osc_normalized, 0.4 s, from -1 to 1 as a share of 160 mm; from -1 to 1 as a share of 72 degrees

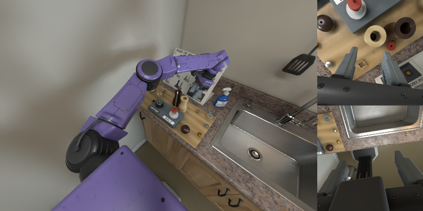R 553 -200 487, 0 0 -100, 0 -100 0, 94. L 601 202 177, -22 22 -95, 71 70 0, 49. Base. Head 41 49. Camera 109 51 603, 50 43 -75, 66 -75 0

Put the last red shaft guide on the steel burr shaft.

[0.000, 0.000, 0.000, 0.000, 0.000, 0.000, -1.00, 0.200, 0.195, -0.258, -0.041, -0.056, 0.204, -0.04, 0.000, 0.000, 0.000, 0.000, 0.000]
